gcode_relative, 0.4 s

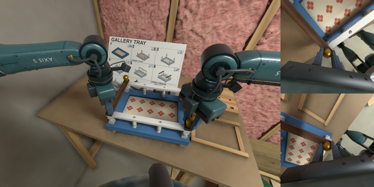R 369 -118 152, 0 0 -100, -85 -53 0, 25. L 395 161 151, 0 0 -100, -85 -53 0, 25. Base. Head 7 41. Camera 113 11 482, 75 10 -66, 13 -99 0

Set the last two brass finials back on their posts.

T1 G91 G1 X-0.5 Y0.0 Z-0.2 A0.6 B0.1 C-50.8 S16.3
T2 G91 G1 X0.7 Y0.0 Z-0.3 A0.0 B0.1 C-50.8 S16.1
